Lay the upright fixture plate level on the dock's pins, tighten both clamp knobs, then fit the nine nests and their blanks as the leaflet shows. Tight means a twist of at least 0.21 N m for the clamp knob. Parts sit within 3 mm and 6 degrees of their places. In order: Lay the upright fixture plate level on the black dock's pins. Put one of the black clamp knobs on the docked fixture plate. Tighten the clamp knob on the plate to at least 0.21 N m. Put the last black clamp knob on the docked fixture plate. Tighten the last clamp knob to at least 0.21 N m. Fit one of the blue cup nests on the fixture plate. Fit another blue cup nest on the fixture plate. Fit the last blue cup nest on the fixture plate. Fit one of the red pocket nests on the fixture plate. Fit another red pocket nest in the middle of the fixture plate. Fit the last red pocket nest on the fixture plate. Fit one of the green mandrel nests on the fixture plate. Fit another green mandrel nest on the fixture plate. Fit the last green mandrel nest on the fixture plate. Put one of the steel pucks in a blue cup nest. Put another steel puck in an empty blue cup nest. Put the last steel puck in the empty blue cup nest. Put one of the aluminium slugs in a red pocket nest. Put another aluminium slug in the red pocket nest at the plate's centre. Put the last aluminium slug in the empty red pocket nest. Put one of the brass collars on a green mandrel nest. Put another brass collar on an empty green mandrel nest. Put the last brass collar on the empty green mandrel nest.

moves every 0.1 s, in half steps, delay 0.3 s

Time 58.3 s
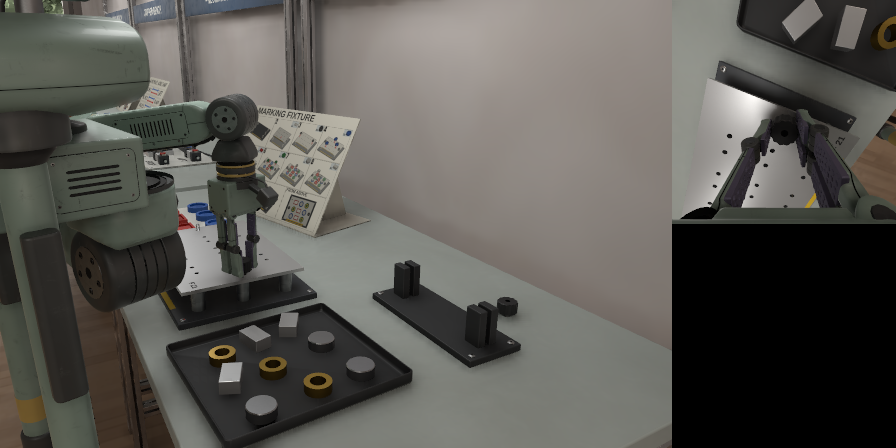C518 R460590477500600500429500430030e371547485

R498502504501608502500e501502502
R498502504501608502500e499496498
R498502504503610501500e498494497
R498502504503610501500e500500500
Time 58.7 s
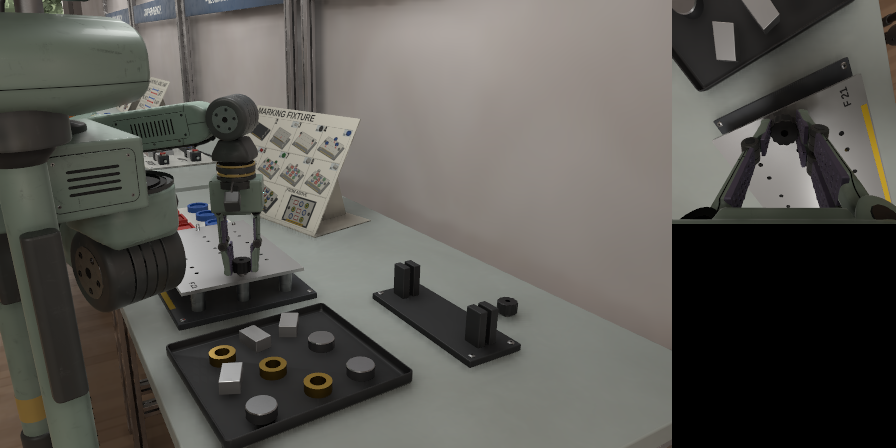C518 R460590476500600499400500504030e371547486

R499502505501610502500e502502503
R499502505501612502500e507528517
R500502504502600499514
R500502504502562499511
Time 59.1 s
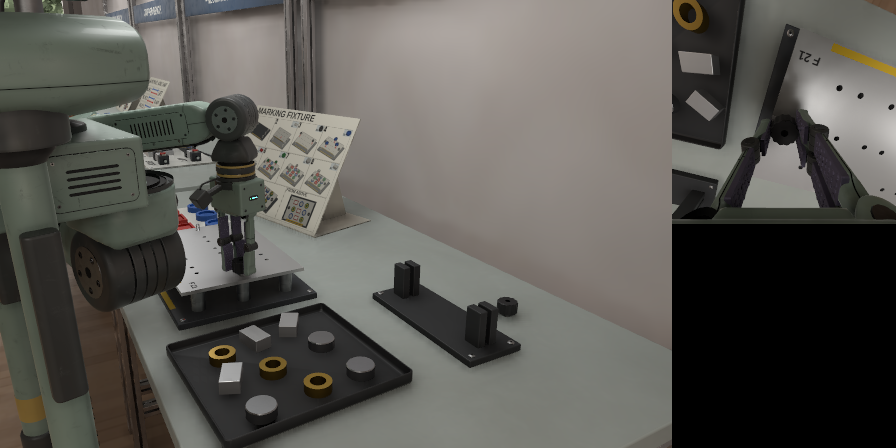C518 R460590476500600499444500583030e372547486

hold
R500500500501504502500
R499500498500494500500
R500500500500454500500e486464480
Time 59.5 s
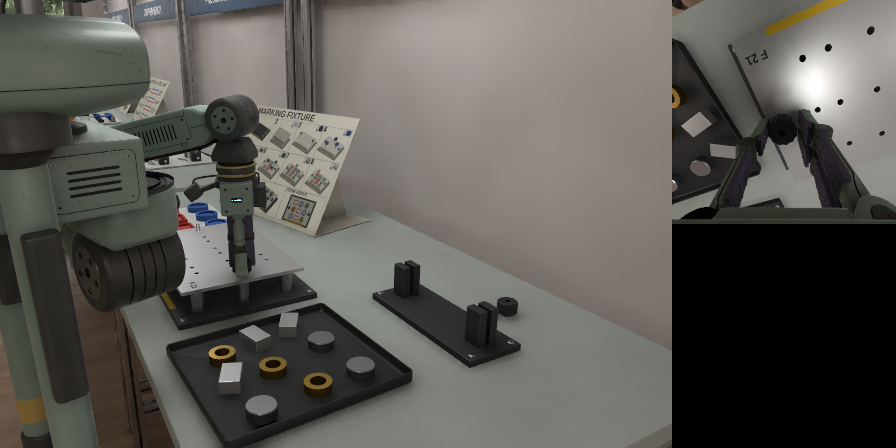C518 R460591477500600500488500599041e374555490

R500498500500412500500
R500498500500396500500
R500500500500392500500e484432456
R500500500500390500500
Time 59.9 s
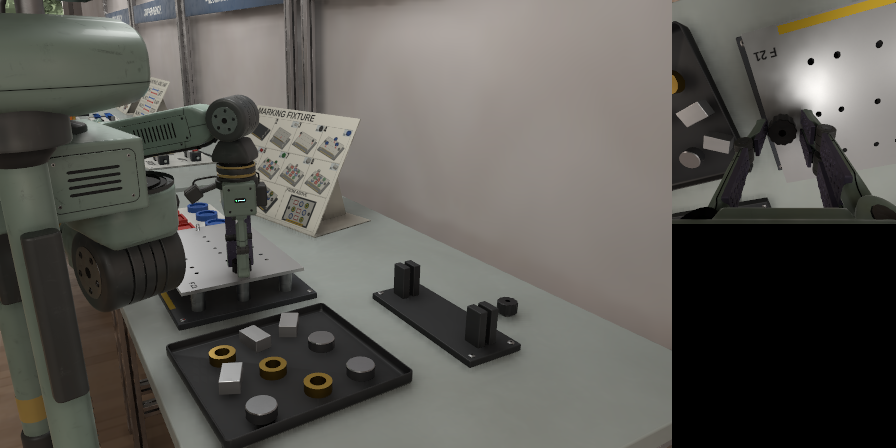C518 R460591477500600500466500594041e373551488

R499500498500390500500e490460471
R500500500501392497500e496490489
R501500502501394497500e499496494
R500500500500390500500e498496497
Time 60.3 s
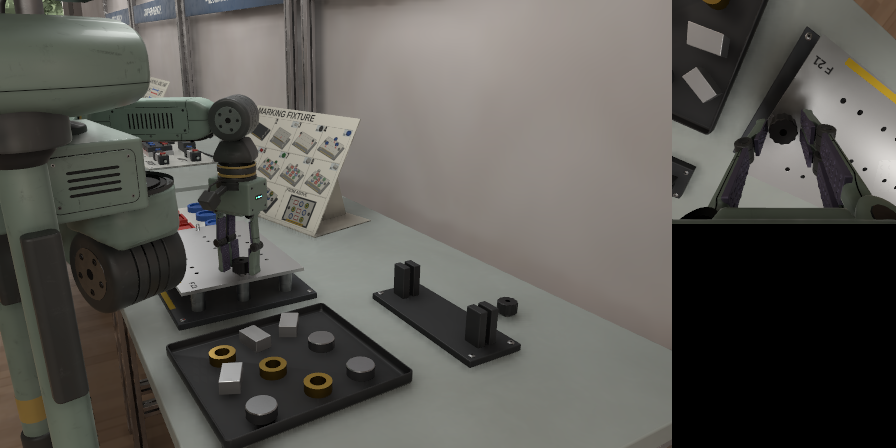C518 R460591477499600500408499539041e370536480

R500500500500390500500e500500500
R500500500500390500500e498502501
R500500500500392500500e496498498
R500500500500390500500e499492494
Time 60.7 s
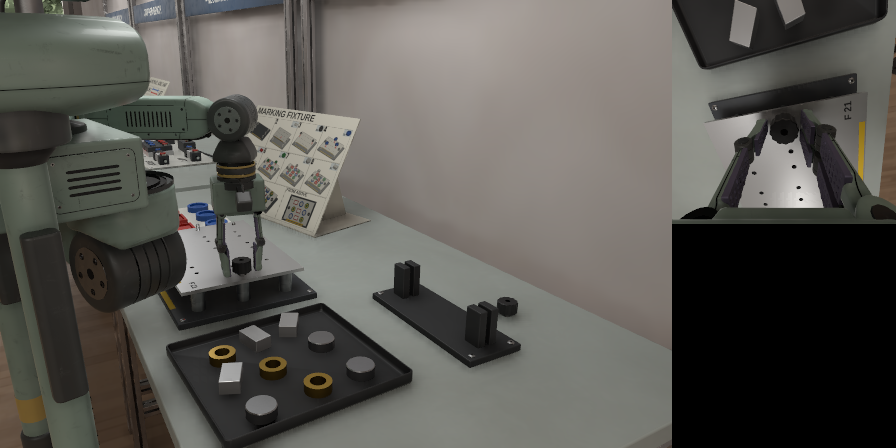C518 R460591477500600500408500460041e370534478

R500500500500388500500e499500498
R500500500500392500500e497512506
R500500500500392500500e499510505
R500500500500388500500e499498498
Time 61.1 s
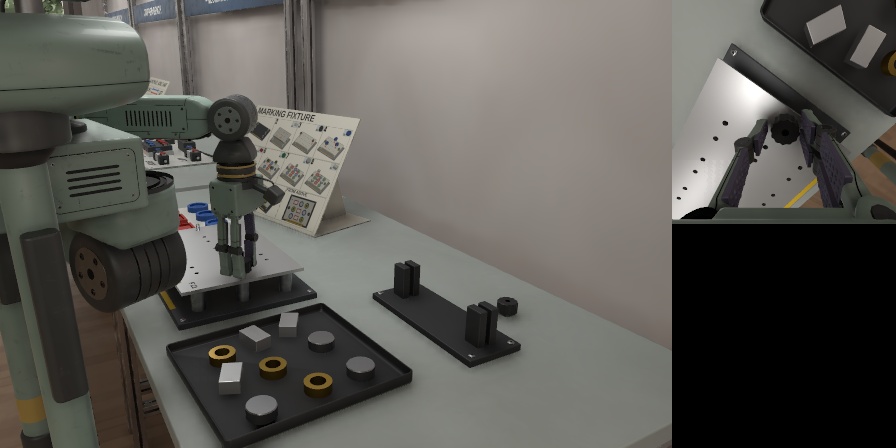C518 R460591477500600500477500403041e370534477

R500500500500392500500e499492494
R500500500500390500500e499498498
R500500500500390500500e498502501
R500500500500390500500e501508506
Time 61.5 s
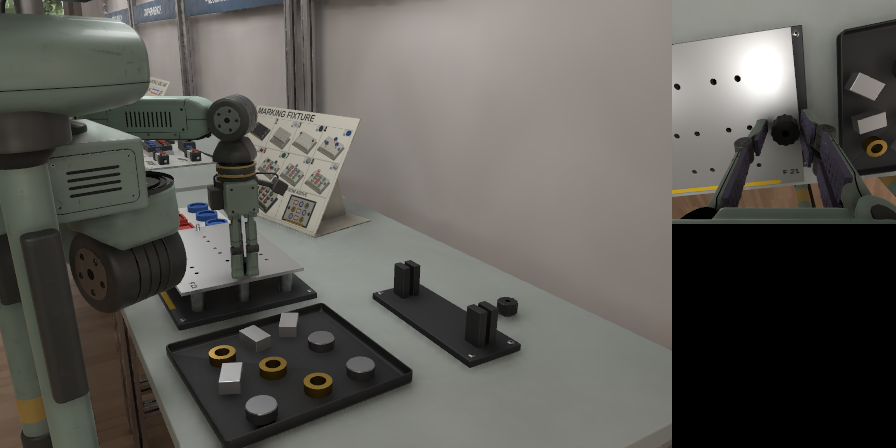C518 R460591477500600500546500411041e369534478

R500500500500390500500e501502502
R500500500500392500500e501496497
R500500500501390502500e498498501
R500500500500388500500e501502502
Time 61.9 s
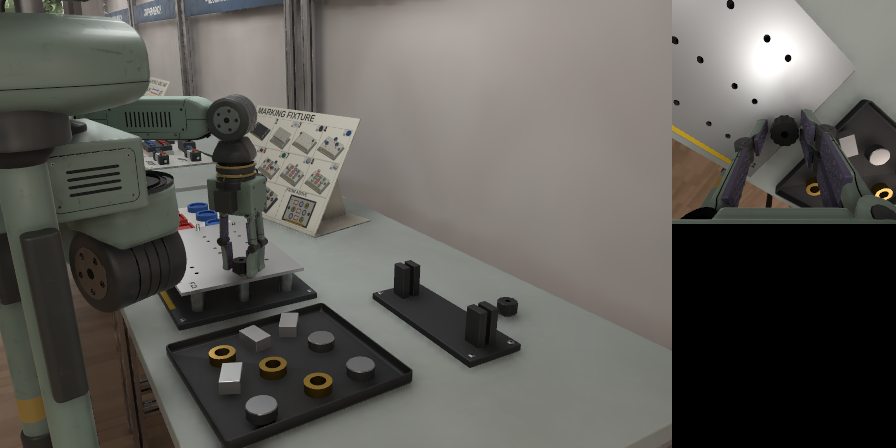C518 R460591477500600500596500472041e369535478

R500500500500392500500e499488491
R500500500500390500500e500488493
R500500500500396500500e501506506
R500500500500438500500e502514511
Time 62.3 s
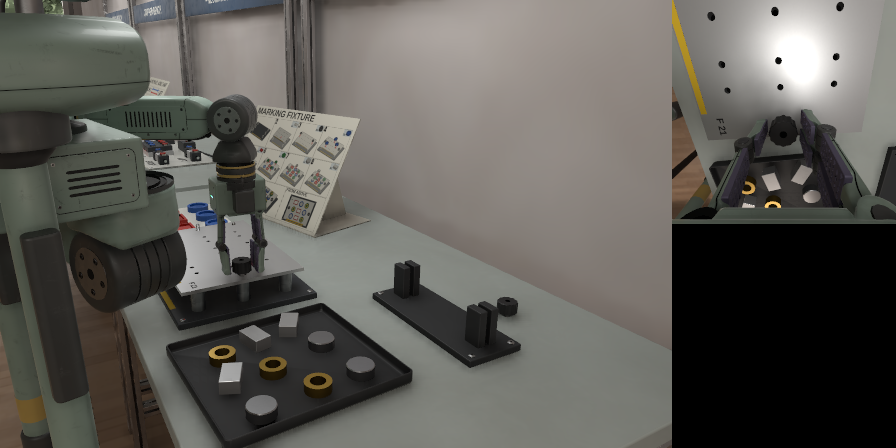C518 R460591477500600500586500551041e369534477

R500500500500478500500
hold
R500500500500500500478
hold
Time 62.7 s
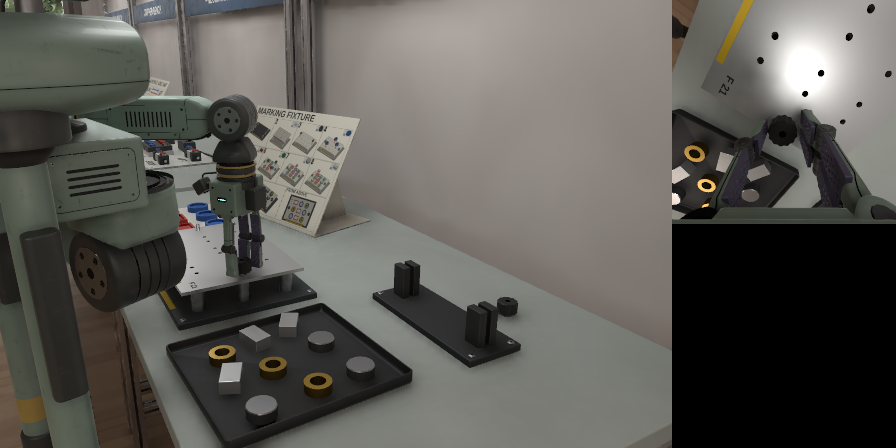C518 R460591477500600500543500590041e369534478

hold
hold
hold
hold
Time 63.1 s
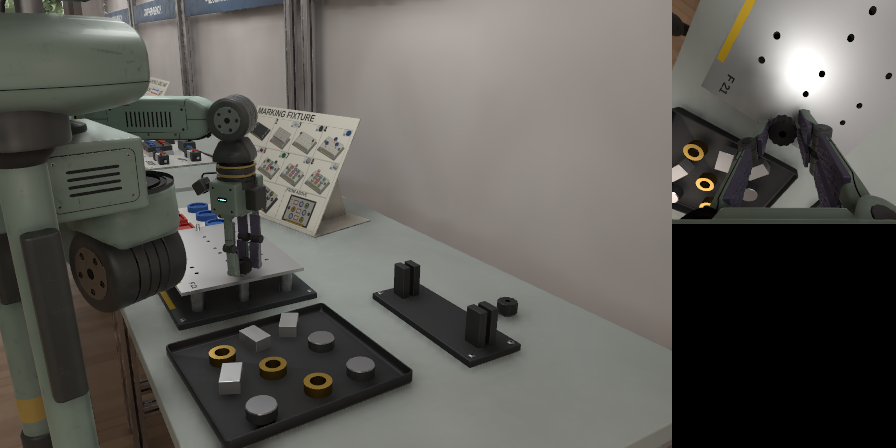C518 R460591477500600500543500590033e369534478

hold
hold
hold
hold
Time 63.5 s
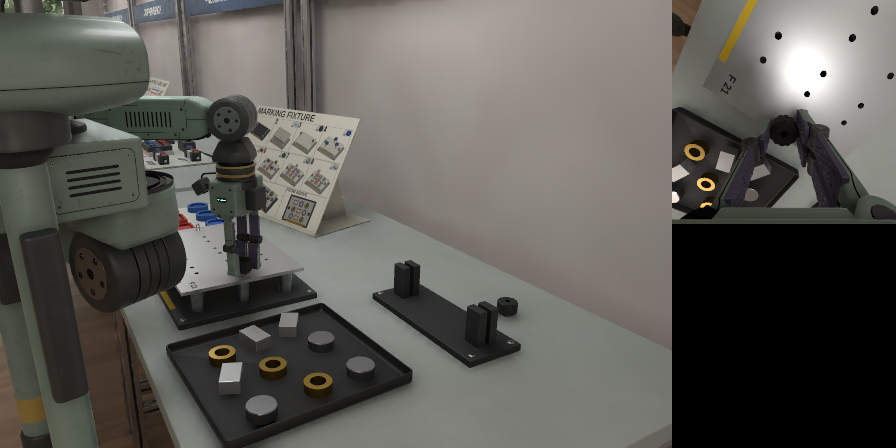C518 R459591477500600500543500590031e369534478

R501500502502546499500
R501500502502590499500e507562540
R502500503500608500500
R502500503500610500500e509542527
R501500502500608500500e501510506
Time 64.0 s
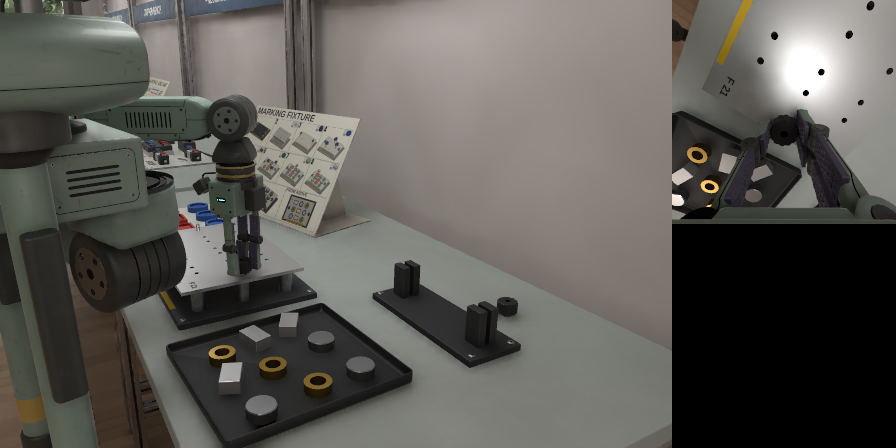C518 R460591477500600500554500584030e370537479

R501500502502612499500e501506502
R501500502502610499500e499508503
R501500502500610500500e497500499
R501500502500608500500e498494497
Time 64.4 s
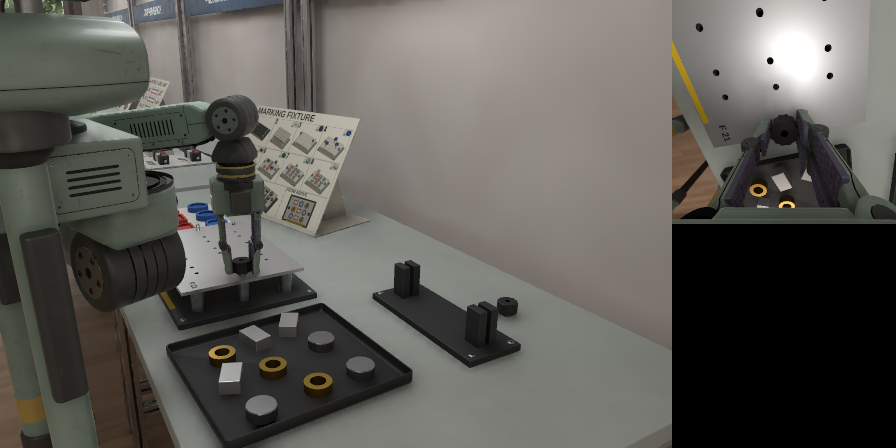C518 R460591477500600500600500510030e371546485

R501500502500612500500e500500500
R499500503500610500500e501504502
R499500503500610500500e499500498
R499500503500608500500e498496497
